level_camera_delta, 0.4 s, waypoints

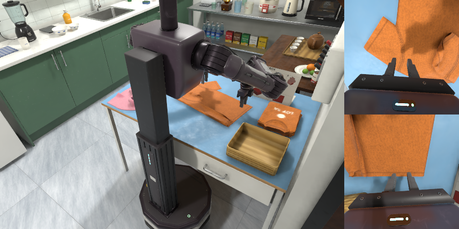R 386 879 1146, 0 100 0, 67 0 74, 30. L 179 879 1441, 0 100 0, -67 0 -75, 30. Base. Camera 1739, -4 63 77, 100 6 0

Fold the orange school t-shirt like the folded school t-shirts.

R522504511500505500507 L534505521500505500509 B500500500
